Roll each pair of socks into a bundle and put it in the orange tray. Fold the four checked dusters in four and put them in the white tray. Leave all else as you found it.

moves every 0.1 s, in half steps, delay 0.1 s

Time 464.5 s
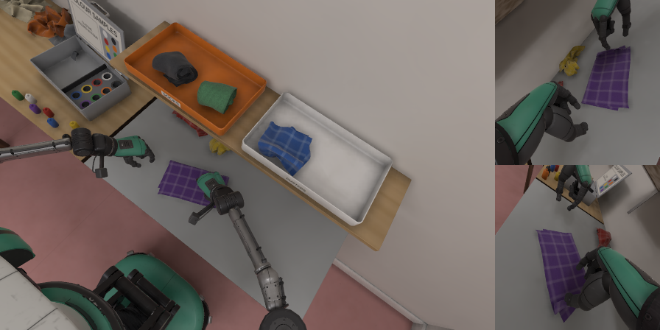C566 R491723319500600505442496581034t515513624i515580625m506544574r490540566l479539559e536652223 L436720346511599498409510460017t515476625i515431626m506456574r490460567l479461560e331664306

R493494505506470491500 L486488515507522503500
R496492505504474492500 L486490512506520501500
R497494502504478495500 L490490510504516499500
R498496501503486498500 L495494506503510500500
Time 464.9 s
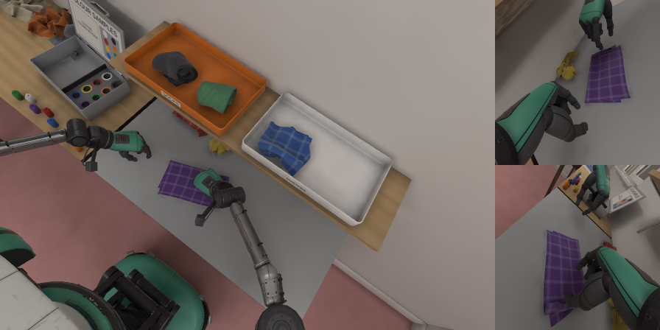C566 R490721320503600509425497567034t515513624i515580625m506544574r491540566l479539559e535654225 L433718349510599502404510475017t515476625i515431626m506456574r490460567l479461560e331662306

hold
hold
R496504505500494497500
R491510511502486496500
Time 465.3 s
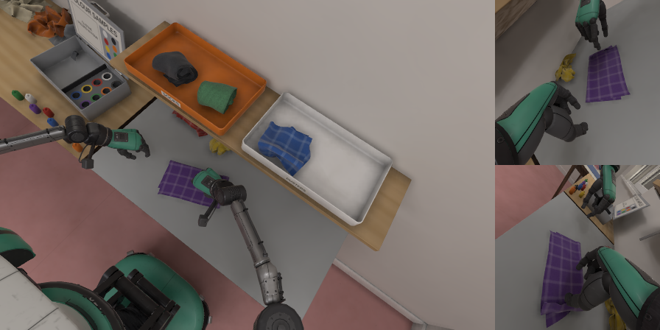C566 R490721321504599511421496562034t515513624i515580625m506544574r491540566l479539559e535655226 L432717350510599502403510480017t515476625i515431626m506456574r490460567l479461560e331662306

R487516516505478497500
R484518519505474497500
R482520520505472494500
R483520521505472494500
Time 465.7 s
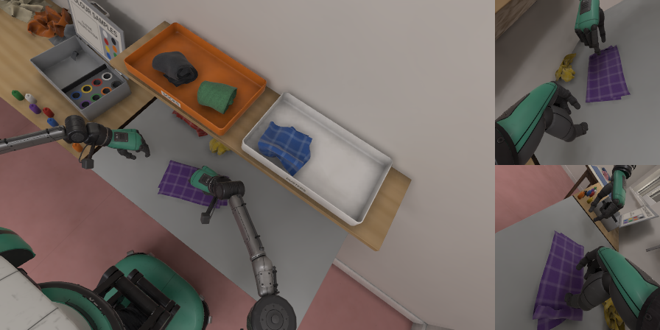C566 R487724324505599514413497549034t515513624i515580625m506544574r491540566l479539559e531659230 L432717350510599502403510480017t515476625i515431626m506456574r490460567l479461560e331662306

R483522521505472494500
R482526520504474495500
R482530520505480497500e469516529
R484536519503488498500
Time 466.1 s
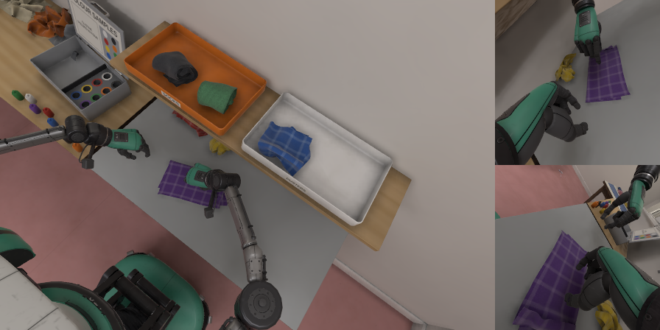C566 R483729329505598519405500530034t515513624i515580625m506544574r491540566l479539559e525664237 L432717350510599503403510480017t515476625i515431626m506456574r490460567l479461560e331662306

R487536516 L499500498
R491532511
R496518505
R498506501
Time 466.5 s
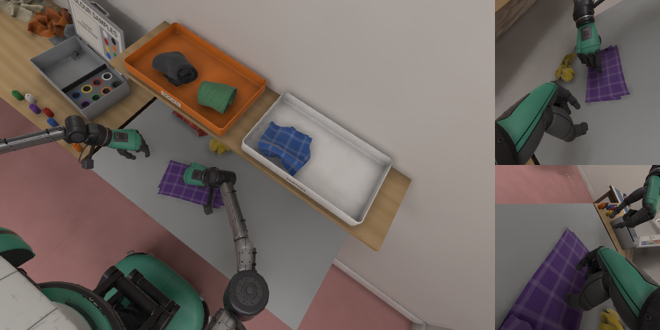C566 R481737333505598520403500525034t515513624i515580625m506544574r491540566l479539559e519668242 L432717350510599502403510480017t515476625i515431626m506456574r490460567l479461560e331662306

hold
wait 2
R500502500
R500506500
R500508500
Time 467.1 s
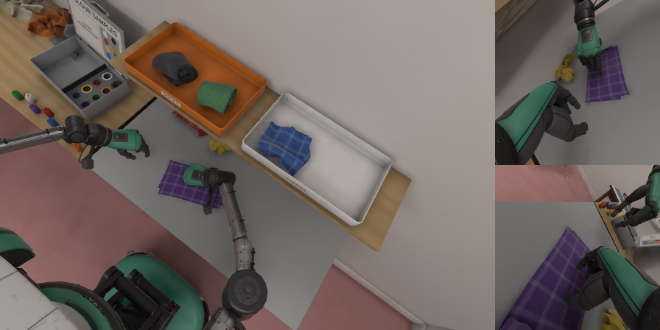C566 R480738333505598520403500525034t515513624i515580625m506544574r491540566l479539559e519669242 L432717350510599502403510480017t515476625i515431626m506456574r490460567l479461560e331662306

R500508500
R499508498
R499510498
R500510500
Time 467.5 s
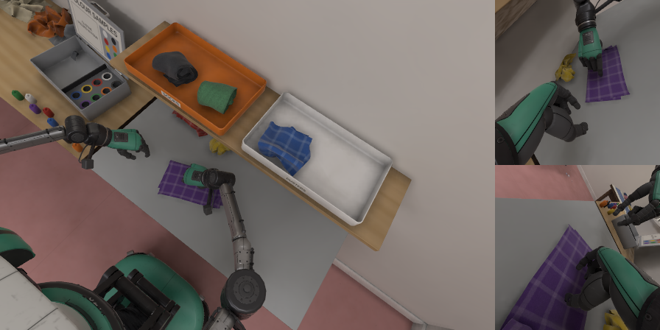C566 R480740333505598520403500525034t515513624i515580625m506544574r491540566l479539559e518670242 L432717350510599502403510480017t515476625i515431626m506456574r490460567l479461560e331662306

R500508500
R500500500
Ri500501501
R500500500
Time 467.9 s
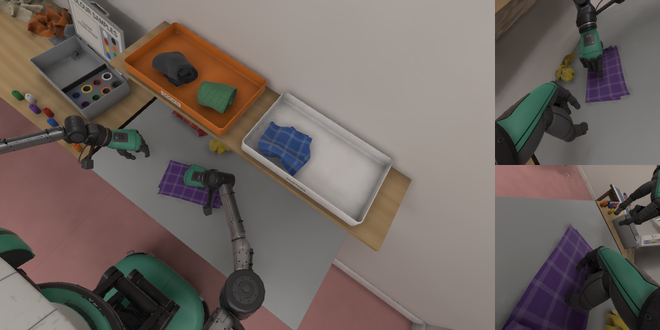C566 R480740333505598520403500525034t515513624i515580625m506544574r491540566l479539559e518670242 L432717350510599503403510480017t515476625i515431626m506456574r490460567l479461560e331662306

hold
Ri499501500
hold
R502502499
R502504499i500501500
R500508500
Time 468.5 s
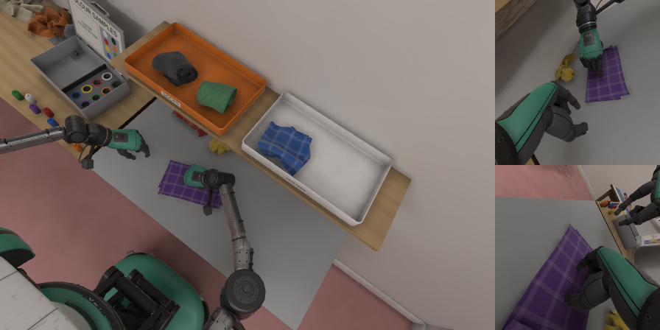C566 R480740333505598520403500525034t515513624i514580626m506544574r491540566l479539559e518670242 L432717350510599502403510480017t515476625i515431626m506456574r490460567l479461560e331662306

R500508500i501501500
R502510499
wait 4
Ri501501500
hold
hold
Rt501504500i501497500
Rt500505500i500495500
